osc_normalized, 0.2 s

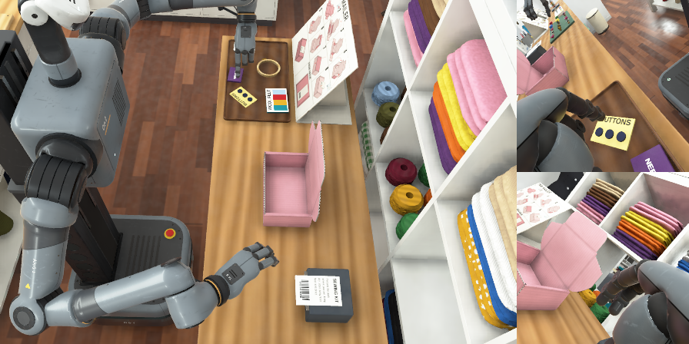R 474 -303 985, 38 33 -86, 65 56 51, 59, tips 17 9 124, 27 85 125, 6 85 124, -16 85 121. L 426 464 909, 3 1 -100, -2 100 1, 71, tips 17 13 122, 29 -105 124, 6 -44 75, -13 -40 67. Base. Camera 439 -703 1991, 4 55 -83, 100 1 5

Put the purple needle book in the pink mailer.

[0.000, 0.000, 0.000, 0.000, 0.000, 0.000, -0.25, 0.000, 0.000, 0.000, 0.000, 0.000, 0.000, 0.000, 0.000, 0.000, 0.000, 0.000, 0.000, -0.087, 0.074, -0.006, -0.028, 0.039, 0.023, -0.48, 0.000, 0.000, 0.000, 0.000, 0.000, 0.000, 0.000, 0.000, 0.000, 0.000, 0.000, 0.000, 0.000, 0.000, 0.000]
